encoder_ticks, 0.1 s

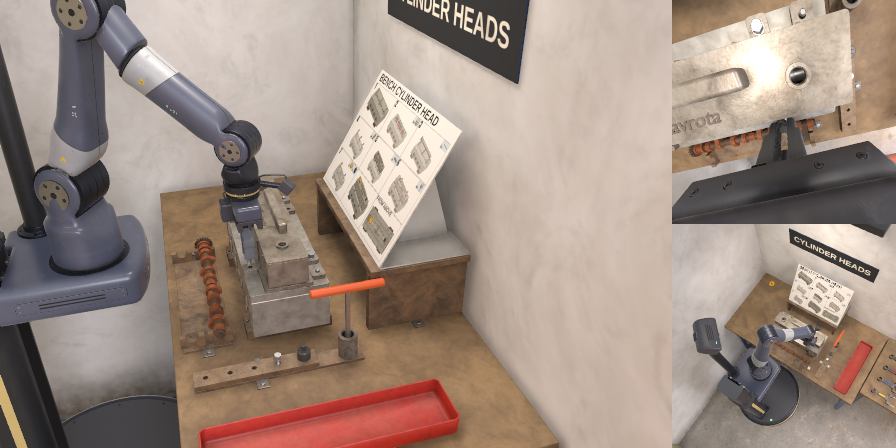R joints 31 24 103 0 53 -33, 378 -193 150, 0 0 -100, 3 -100 0, 11. Torso joints 545. Base. Camera 261 -1239 793, 24 84 -49, 96 -28 -1
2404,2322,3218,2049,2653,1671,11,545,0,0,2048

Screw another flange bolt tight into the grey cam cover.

2403,2335,3223,2051,2633,1672,0,545,0,0,2048
